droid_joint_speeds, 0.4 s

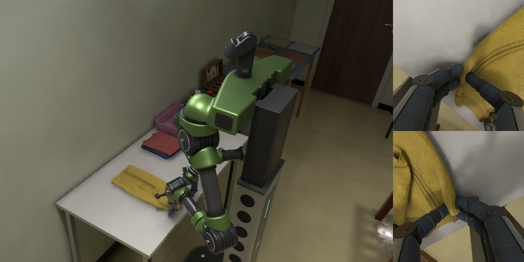R joints -47 -34 127 11 -51 164, 234 -31 18, 2 4 -100, -52 -85 -5, 4, tips 0 -19 145, 12 2 146, -12 2 147. L joints -30 -40 129 14 -49 159, 251 99 18, 3 -3 -100, 71 -71 5, 4, tips 0 18 145, 12 -1 147, -12 -4 147. Torso joints 629. Base. Camera -406 1178 1328, 38 -74 -55, -86 -50 8

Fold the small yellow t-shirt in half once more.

[0.00, 0.00, -0.01, 0.00, 0.01, 0.00, 1.00, 0.000, 0.052, -0.024, 0.000, -0.039, -0.023, 0.000, -0.038, -0.022, -0.01, 0.00, -0.01, 0.00, 0.01, 0.01, 1.00, 0.000, -0.056, -0.027, 0.000, 0.043, -0.026, 0.000, 0.041, -0.022, 0.000, 0.000, 0.000, 0.000]
